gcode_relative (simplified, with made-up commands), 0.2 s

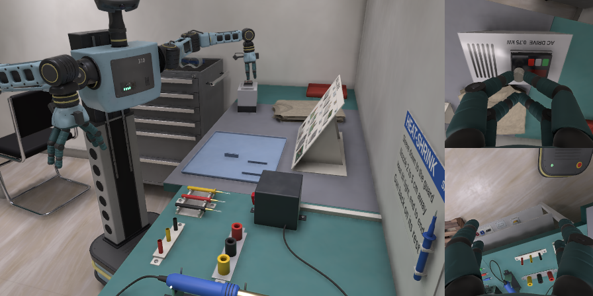R 378 -424 219, 0 0 -100, 0 100 0, 112, tips 19 -66 131, 19 66 131, -19 66 131, -19 -66 131. L 188 738 176, 10 4 -99, -51 86 -1, 9, tips 19 12 130, 19 -13 131, -19 -4 130, -19 5 130. Base. Camera 1188 -839 602, -55 72 -42, 80 60 -2

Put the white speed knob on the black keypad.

T2 G91 G1 X0.8 Y0.6 Z-5.3 A-2.7 B2.4 C0.3 S0.0
